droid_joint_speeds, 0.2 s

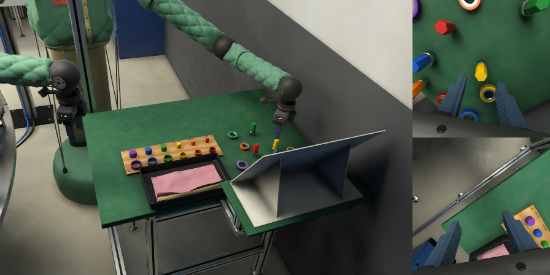R joints 86 34 -89 99 86 -89 -1, 790 -70 1013, -1 0 -100, -92 40 1, 59. L joints 41 48 -22 70 52 -101 40, 842 680 884, 0 0 -100, -66 75 0, 41. Torso joints 726. Base. Camera 1755 -47 1771, -70 32 -64, 35 93 7

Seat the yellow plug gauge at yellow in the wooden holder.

[0.05, -0.22, -0.11, -0.10, 0.01, 0.09, -0.05, 0.46, -0.28, 0.25, 0.13, 0.14, 0.18, 0.10, 0.10, 0.63, 0.019, 0.003, 0.017, -0.19]
